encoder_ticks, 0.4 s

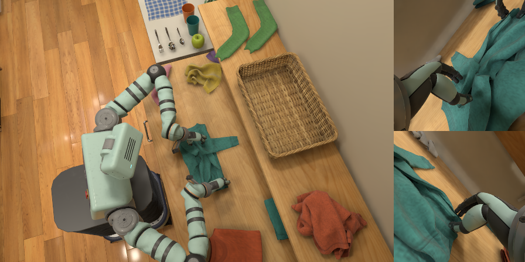R joints 111 76 -95 136 55 -83 124, 555 -157 823, 30 3 -95, 95 7 30, 24, tips 13 21 104, 17 58 106, 4 58 105. L joints 108 58 -75 132 89 -105 128, 502 66 840, 4 -1 -100, -99 10 -4, 41, tips 13 -12 105, 18 -66 106, 3 -66 105. Torso joints 89. Base. Camera 414 -392 2130, 8 37 -93, 96 -28 -4
3311,2912,971,3597,2679,1103,3456,24,13,21,104,17,58,106,4,58,105,3275,2711,1196,3550,3066,853,3499,41,13,-12,105,18,-66,106,3,-66,105,89,0,0,2048

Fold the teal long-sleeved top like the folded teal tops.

3367,2923,983,3559,2831,1143,3358,24,12,21,104,17,58,105,4,58,105,3314,2720,1214,3531,3142,853,3475,41,13,-12,104,18,-66,105,3,-66,105,89,0,0,2048
